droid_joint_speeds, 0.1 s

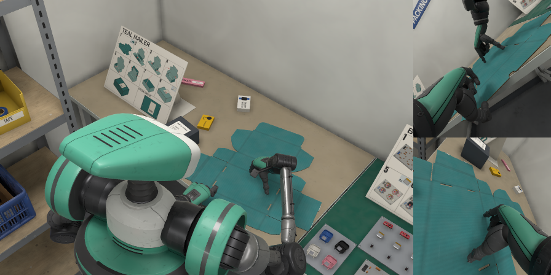R joints 36 28 -26 90 55 -73 -28, 550 -142 24, -1 0 -100, 61 79 -1, 69, tips 15 -11 123, 15 103 125, 6 44 74, -10 40 66, -21 39 60. L joints 3 25 -55 127 -38 -60 48, 380 -14 18, 46 -5 -88, -84 31 -46, 28, tips 16 -17 107, 16 -76 107, 6 -43 75, -10 -40 67, -22 -39 60. Torso joints 252. Base. Camera -482 -426 1269, 64 31 -70, 44 -90 0

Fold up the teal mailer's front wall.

[-0.03, -0.02, -0.02, -0.09, -0.01, 0.08, -0.07, 0.28, 0.000, 0.000, 0.000, 0.000, 0.000, 0.000, 0.000, 0.000, 0.000, 0.000, 0.000, 0.000, 0.000, 0.000, 0.000, -0.06, 0.00, -0.01, -0.17, -0.34, 0.23, 0.26, 0.71, 0.000, 0.000, 0.000, 0.000, 0.000, 0.000, 0.000, 0.000, 0.000, 0.000, 0.000, 0.000, 0.000, 0.000, 0.000, 0.000, 0.000, 0.000, 0.00]
